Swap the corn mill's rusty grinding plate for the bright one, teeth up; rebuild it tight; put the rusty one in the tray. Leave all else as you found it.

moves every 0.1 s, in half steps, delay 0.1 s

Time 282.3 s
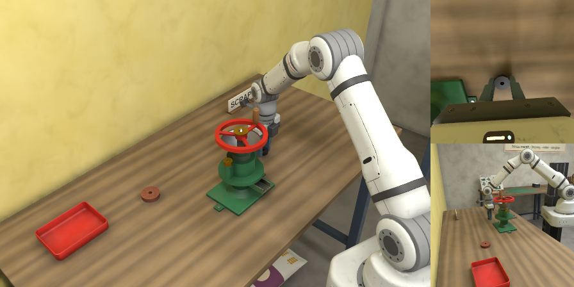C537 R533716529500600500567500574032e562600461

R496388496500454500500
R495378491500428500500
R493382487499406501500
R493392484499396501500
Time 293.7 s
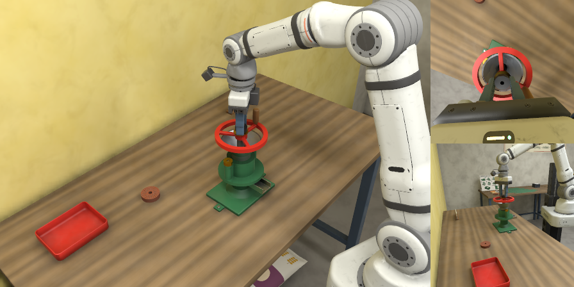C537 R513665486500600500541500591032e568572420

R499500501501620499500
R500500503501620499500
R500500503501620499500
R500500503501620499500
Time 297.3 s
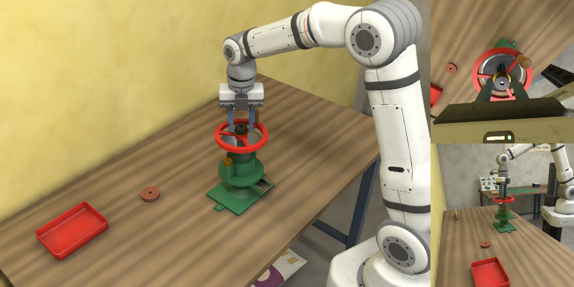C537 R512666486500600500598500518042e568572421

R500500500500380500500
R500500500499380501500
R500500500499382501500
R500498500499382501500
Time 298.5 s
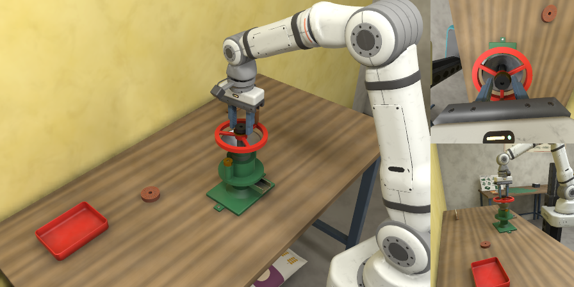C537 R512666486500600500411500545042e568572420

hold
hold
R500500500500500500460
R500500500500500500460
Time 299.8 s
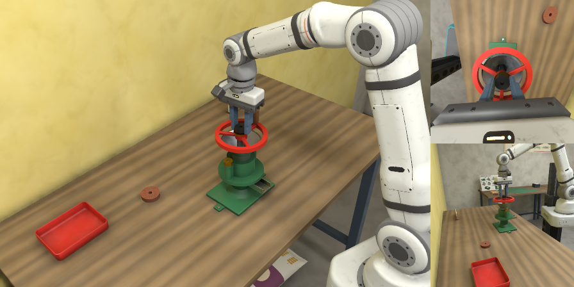C537 R512666486500600500441500581031e568572420

R500500500500620497500
R500500500500620497500
R500500500500620497500
R500500500500620500500
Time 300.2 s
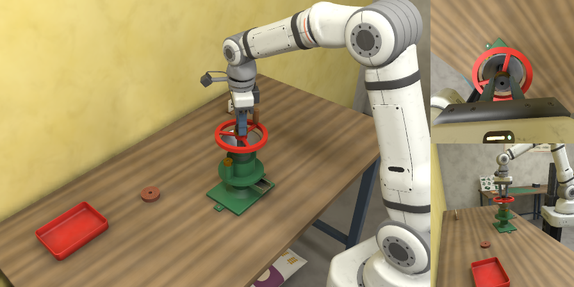C537 R512666486500600500511500599031e568572420

R500500500501620499500
R499500501501620499500
R499500501501620499500
R500500503501618499500
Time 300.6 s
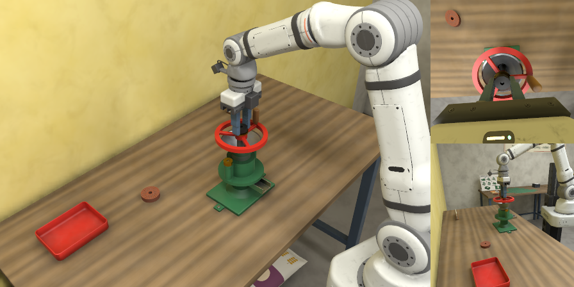C537 R512666486499600500581501558031e568572421

R500500503500618497500
R501500501500620497500
R501500501500620497500
R501500501501620496500
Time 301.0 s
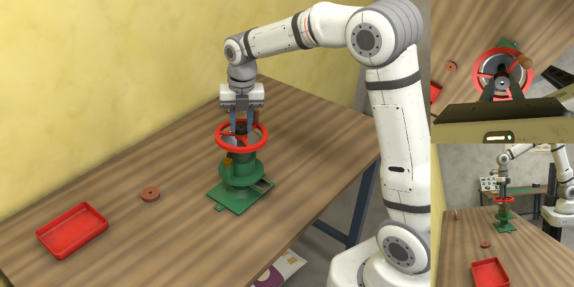C537 R512666486499600500598501480031e568572420

R501500501501622496500
R501500501500624497500
R500500500499626499500
R500500500500624500500
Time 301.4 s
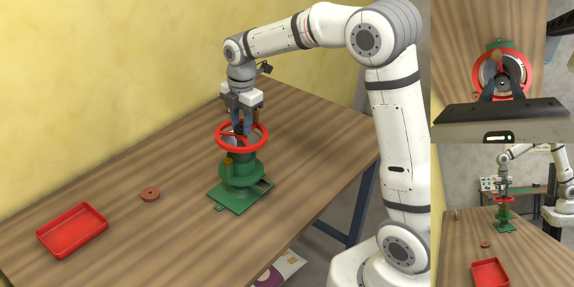C537 R513666486500600500551500414033e568572421

R500500500501622499500
R500500500501622499500
R499500501501624499500
R499500501501616499500
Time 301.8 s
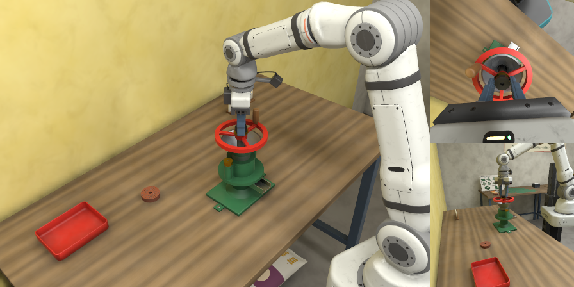C537 R512666486500600500462500408033e568572420

R499500501500576500500
R501500501500534500500
hold
hold
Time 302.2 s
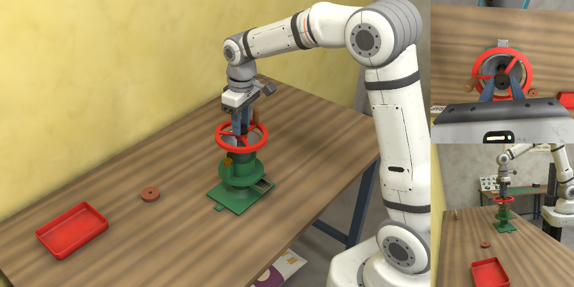C537 R512666486500600500441500419033e568572421

R501500501500502500510
R501500501500502500509
hold
hold
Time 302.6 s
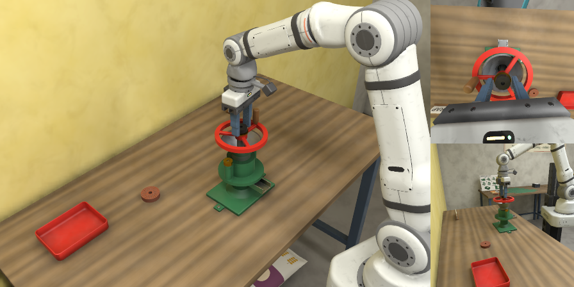C537 R512666486500600500441500420042e568572421

R499500499500492500500
R499500499500454500500
R500500500500410500500
R500498500500386500500
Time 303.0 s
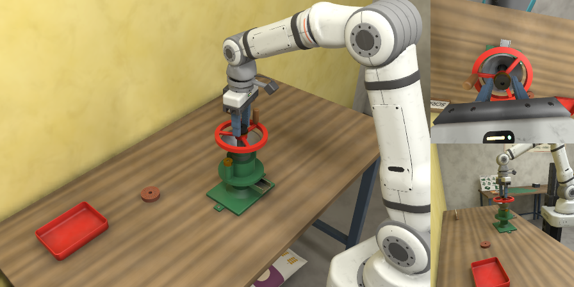C537 R512666486500600500467500405042e568572421

R500498500499382501500
R500500500499380501500
R500500500499380501500
R500500500499380501500
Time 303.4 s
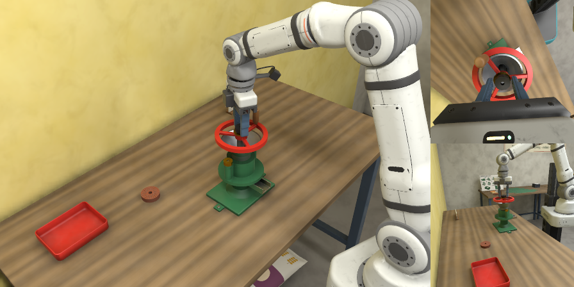C537 R512666486500600500548500412042e568572421

R500500500499382501500
R500500500500382500500
R500500500500380500500
R500498500499380501500
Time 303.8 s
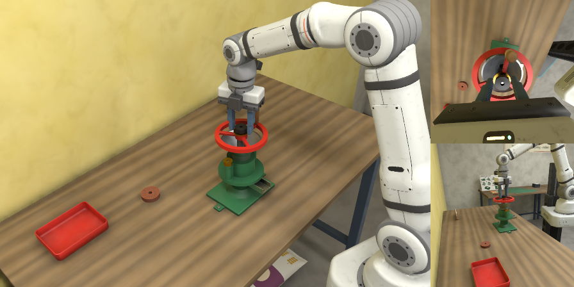C537 R512666486500600500597500477042e567572421

R500500500499380501500
R500500500499380501500
R501500499499380501500
R500500500499382501500
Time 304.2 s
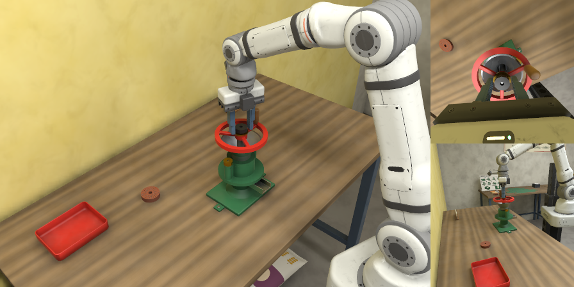C537 R512666486500600500582500557042e567572421

R500500500500382500500
R500500500501380501500
R500498500500380503500
R500498500499380501500
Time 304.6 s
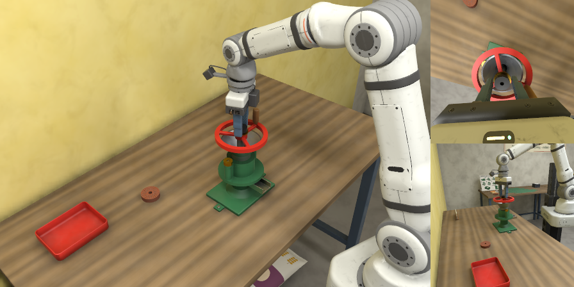C537 R512666486500600500513500599042e568572420

R500500500500380500500
R500502500500380500500
R500500500499380501500
R500500500499382501500
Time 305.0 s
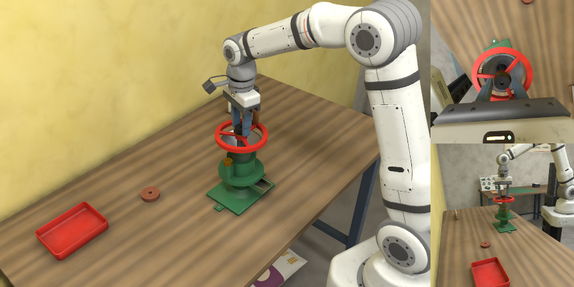C537 R512666486500600500435500576042e567572421

R500500500499388501500
R500498500500426500500
R500498500
hold
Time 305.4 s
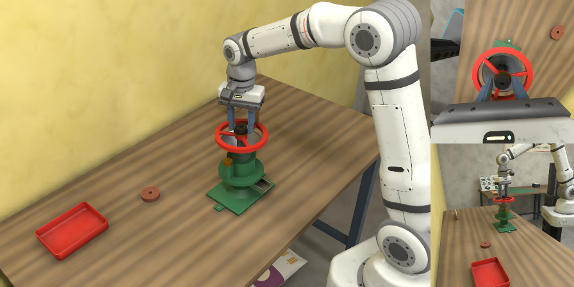C537 R512666486500600500405500532042e567572421

R500500500500500500460
R500500500500500500460
R500500500500500500460
R500500500500500500465
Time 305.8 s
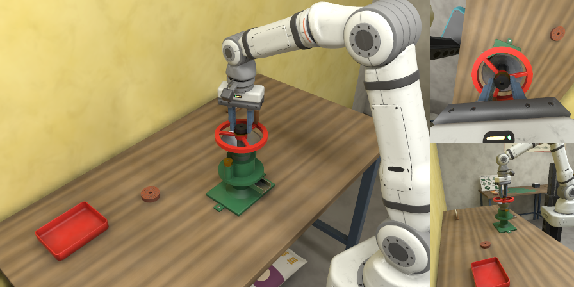C537 R512666486500600500405501532033e567572421

hold
hold
R500500500501508501500
R500500500500544500500
R500500500500586500500
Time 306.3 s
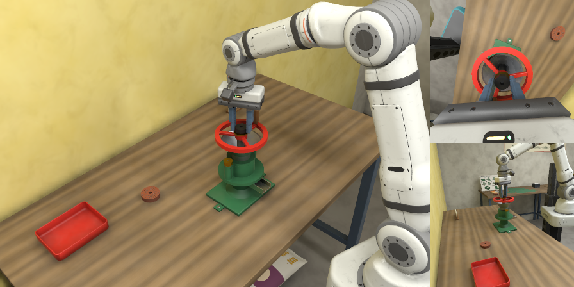C537 R512666486500600500407500536033e568572421

R500500500501608499500
R500500500501616499500
R499500499501618499500
R500500500500616500500
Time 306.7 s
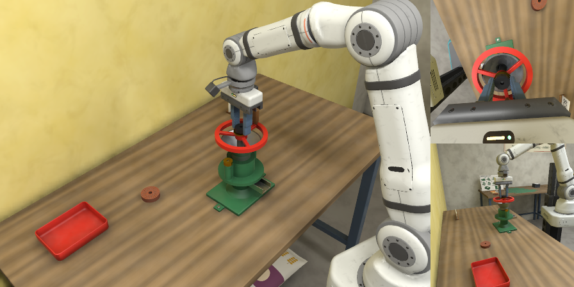C537 R512666486500600500454500589033e568572420

R500500500500614500500
R500500500500616500500
R499500501501616499500
R499500501500616497500
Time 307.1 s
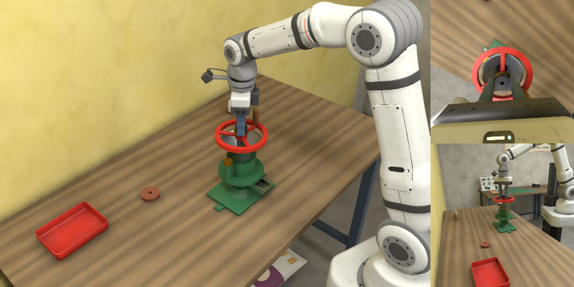C537 R512666486500600500530500595033e568572420

R500500500499616499500
R501500501500616500500
R501500501501616499500
R500500500501616499500
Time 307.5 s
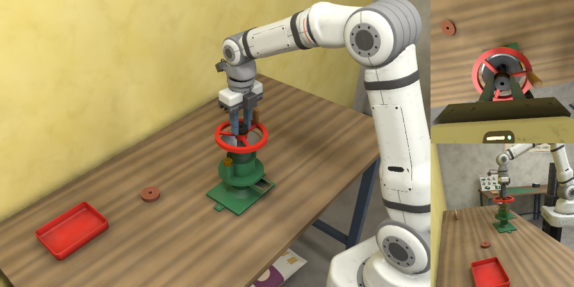C537 R512666486500600500589500546034e567572421

R500500500501616499500
R501500499501614499500
R500500500500616500500
R500500500500616500500
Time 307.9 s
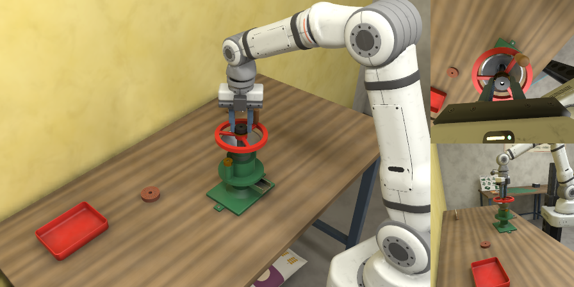C537 R512666486500600500595500470034e567572421

R500500500501616499500
R500500500501616499500
R500500500501618499500
R500500500500616500500
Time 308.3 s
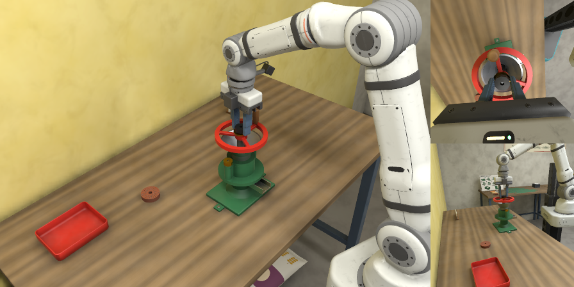C537 R512666486500600500545500411033e568572421

R499500501500614500500
R499500501501608499500
R500500500501572499500
R500500500500532500500
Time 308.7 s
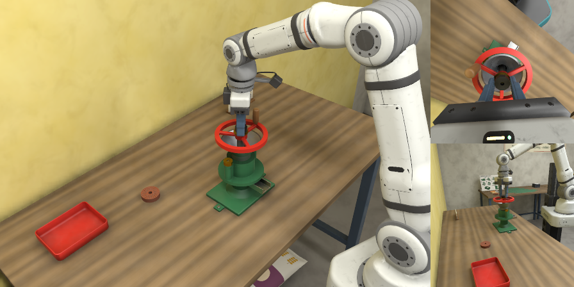C537 R512666486500600500473500404032e567572420

hold
hold
R500500500500504500510
hold
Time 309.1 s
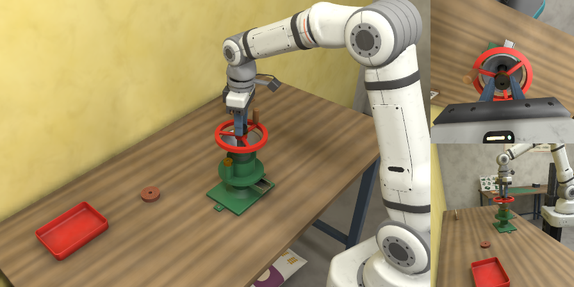C537 R512666486500600500468500405032e568572420

hold
hold
R500498500
R500484500
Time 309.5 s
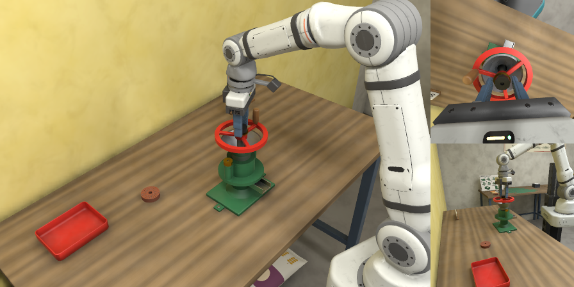C537 R512666486500600500467500406042e568572421

R499468501
R489462500500498500500
R476466498500494500503
R452486496499484496500
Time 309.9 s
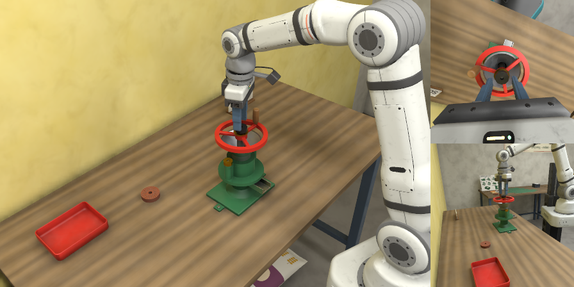C537 R510660486500600500468500405042e568572419

R429506496497472494511
R411526494499446490500
R403538494499420487508
R403546494502400484500
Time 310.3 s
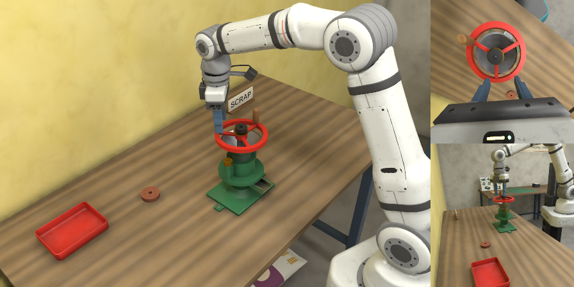C537 R494663485507600500503500400061e555578425

R405550497505392485508
R410554498507390485500
R410556498512390486504
R409562501514388489500
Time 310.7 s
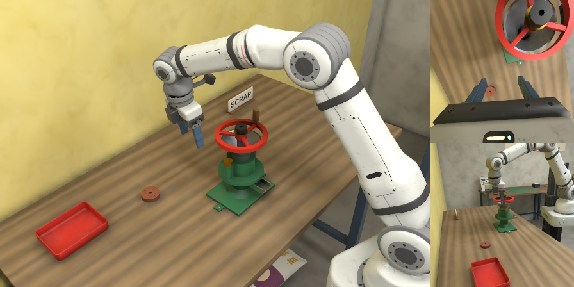C537 R475674484514598514572500430073e540587427

R409564501514388492500
R412568501517390495500
R414572500518392499500
R421576498516406502500
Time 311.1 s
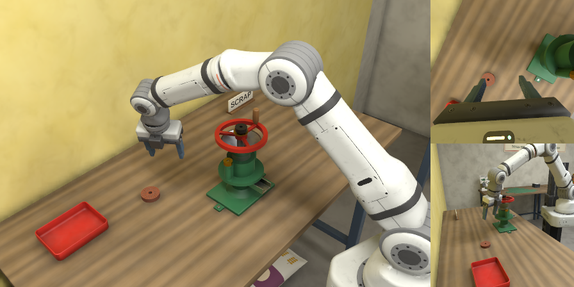C537 R456688484500595532600499501073e530594425

R432578499513424504500
R451576498507448504500
R468566498506470503500
R484546501503486503500
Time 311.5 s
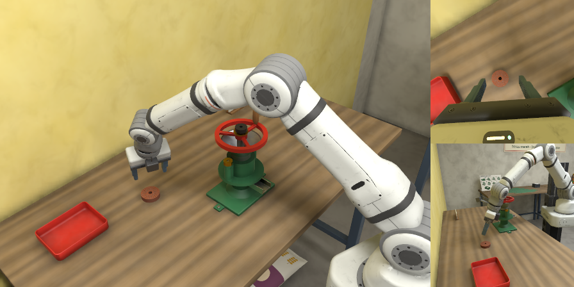C537 R445703483485592535592499540073e524600426

R494532500
R501514501
R503506500
hold
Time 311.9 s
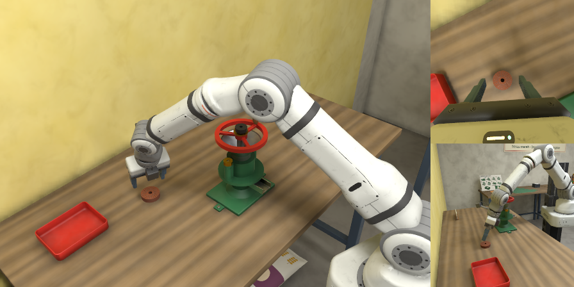C537 R444707483484592535591500542073e523602427

R500500500
R503498500
R511486500500502500500
R527472502499508499500
R545454504493528498500
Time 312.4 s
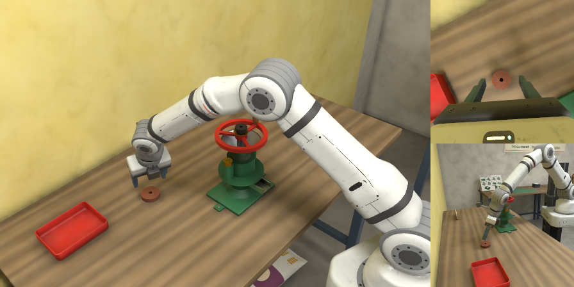C537 R447705484485592535592500540073e525600426

R562440504489552497500
R575432503483580497500
R581428500479600498496
R582428499474612502500
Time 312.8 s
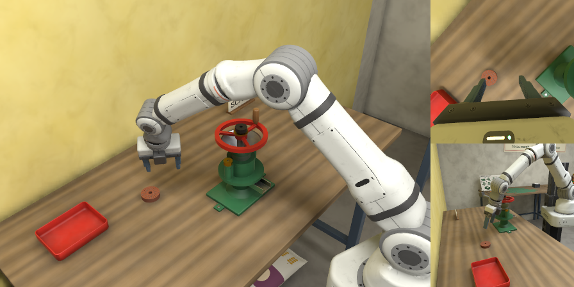C537 R461692484502596528600501491073e531594426

R578428497474616508489
R578428497479616512500
R576426499481614515493
R578428500486606517500
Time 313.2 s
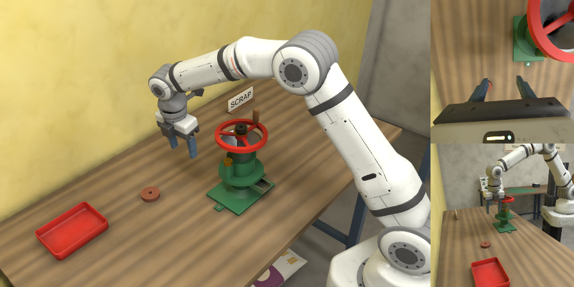C537 R479675484506600505555501416055e542586428

R579428502488590517493
R585426504494560511500
R592426506497530506496
R596436507
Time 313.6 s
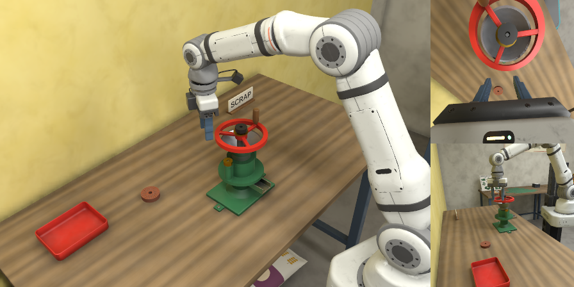C537 R494663485500600500521500402044e558576424

R593450507500502500500
R578478506
R559506504
R535534502
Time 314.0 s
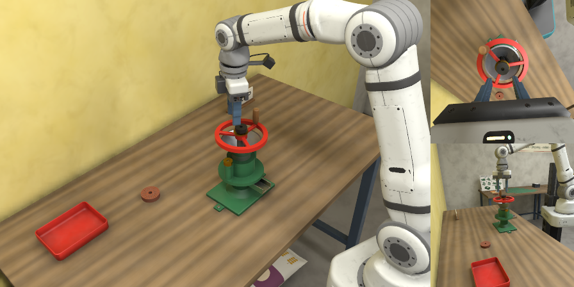C537 R510657486499600500520500402044e568571419

R516546502
R504542499
R500530500500500500460
R500514500500500500460
